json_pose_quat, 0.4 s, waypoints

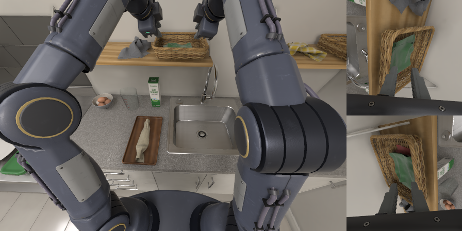R 602 -60 556, 77 21 -61, -63 10 -77, 23. L 612 91 558, 77 -20 -61, 63 10 77, 23. Base. Head 3 48. Camera 51 4 695, 67 3 -74, 5 -100 0
{"right": {"position": [0.602, -0.060, 0.556], "rotation": [0.386, -0.634, 0.633, -0.219], "gripper": 0.023}, "left": {"position": [0.612, 0.091, 0.558], "rotation": [0.383, 0.632, 0.636, 0.222], "gripper": 0.023}, "base": [0.000, 0.000, 0.000], "head": [0.052, 0.835]}

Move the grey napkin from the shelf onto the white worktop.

{"right": {"position": [0.566, -0.090, 0.544], "rotation": [0.404, -0.492, 0.758, -0.147], "gripper": 0.026}, "left": {"position": [0.613, 0.143, 0.548], "rotation": [0.406, 0.513, 0.744, 0.134], "gripper": 0.026}}
